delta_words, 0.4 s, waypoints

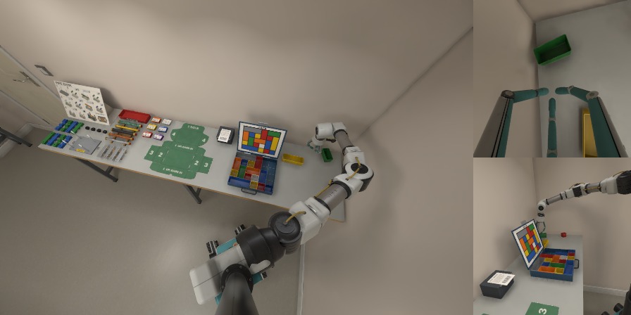R 559 1039 661, 25 95 18, -71 31 -64, 17, tips 0 -15 199, 13 7 199, -13 8 199. Base. Head -25 60. Camera 1982, -1 87 49, 100 1 0

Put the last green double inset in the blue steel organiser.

R right 75 down 3 near 18 tipaway 2 cw 36 tipright 2 close 1t500499500i500500500m500500500 B500500500
